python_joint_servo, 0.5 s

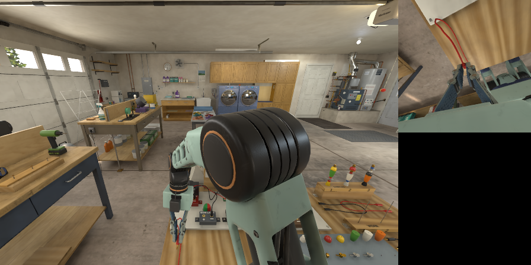R joints -33 20 -7 107 10 64 29, 372 215 150, -22 3 -98, -14 -99 0, 10. Torso joints 324. Base. Camera 13 136 681, 94 1 -34, 1 -100 0
arm.servo_j([-0.569, 0.348, -0.114, 1.871, 0.181, 1.119, 0.499])
arm.gripper.move(0.010)
torso.move(0.324)
base.move(0.000, 0.000, 0.000)

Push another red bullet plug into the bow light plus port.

arm.servo_j([-0.643, 0.242, -0.206, 1.965, -0.057, 0.838, 0.738])
arm.gripper.move(0.000)
